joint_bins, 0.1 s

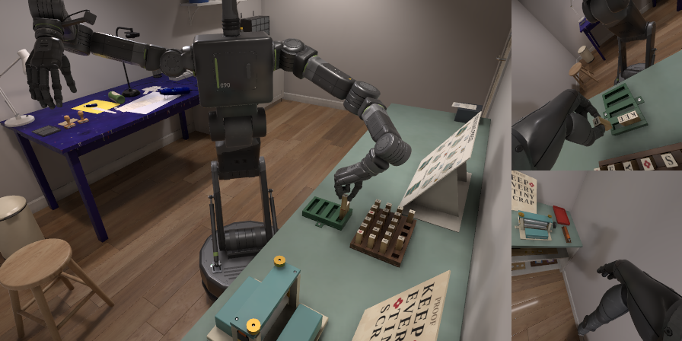R joints 10 107 15 101 102 -74 15, 395 -463 480, 0 0 -100, 100 0 0, 96, tips 15 -12 123, 21 106 124, 4 106 125, -13 107 122, -28 104 102. L joints 65 38 -66 52 104 -98 -110, 486 293 125, -1 1 -100, 53 85 0, 3, tips 15 -35 124, 16 -61 125, 6 -45 63, -10 -43 56, -22 -42 51. Torso joints 382. Base. Camera 1251 -74 722, -85 10 -52, 13 99 -3

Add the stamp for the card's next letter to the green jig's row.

128 128 128 128 128 128 128 255 128 128 128 128 128 128 128 128 128 128 128 128 128 128 128 126 125 127 125 125 128 121 0 128 128 128 128 128 128 128 128 128 128 128 128 128 128 128 128 128 128 128
